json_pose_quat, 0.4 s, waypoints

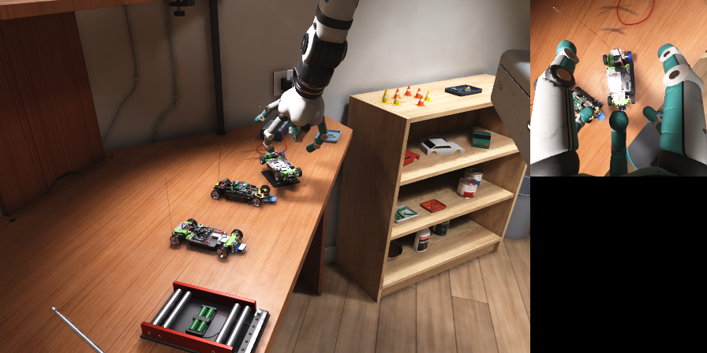R 520 -291 116, 32 -26 -91, -87 29 -39, 96, tips 0 -97 144, 88 -28 145, 30 41 147, 13 -17 93, -49 -16 147. Camera 295 548 475, 29 -84 -46, -95 -32 -1
{"arm": {"position": [0.520, -0.291, 0.116], "rotation": [0.058, -0.560, 0.801, -0.202], "gripper": 0.096, "thumb": [0.000, -0.097, 0.144], "index": [0.088, -0.028, 0.145], "middle": [0.030, 0.041, 0.147], "ring": [0.013, -0.017, 0.093], "little": [-0.049, -0.016, 0.147]}}

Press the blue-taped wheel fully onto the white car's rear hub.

{"arm": {"position": [0.563, -0.335, 0.090], "rotation": [0.025, -0.573, 0.727, -0.378], "index": [0.088, -0.029, 0.145], "middle": [0.029, 0.041, 0.147], "ring": [0.013, -0.016, 0.093]}}
